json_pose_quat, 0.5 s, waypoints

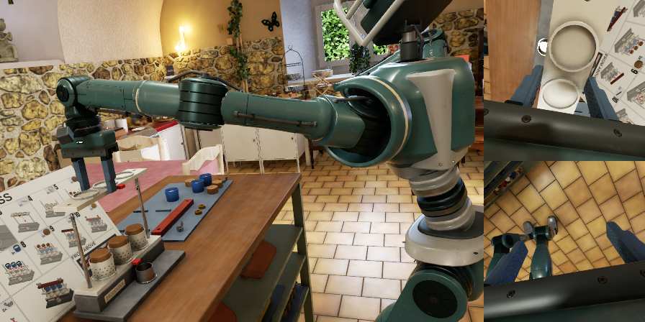R 350 -329 982, 0 0 -100, 0 -100 0, 110. L 497 559 1115, 1 0 -100, 91 41 1, 58. Base. Camera -309 942 1341, 67 -70 -25, -74 -66 -13
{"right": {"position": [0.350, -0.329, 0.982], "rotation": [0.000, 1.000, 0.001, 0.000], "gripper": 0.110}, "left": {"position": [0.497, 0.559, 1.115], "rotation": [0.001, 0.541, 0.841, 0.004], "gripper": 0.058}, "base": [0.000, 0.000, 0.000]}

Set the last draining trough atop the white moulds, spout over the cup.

{"right": {"position": [0.349, -0.330, 0.982]}, "left": {"position": [0.502, 0.556, 1.112], "rotation": [0.004, 0.552, 0.834, 0.002], "gripper": 0.049}}
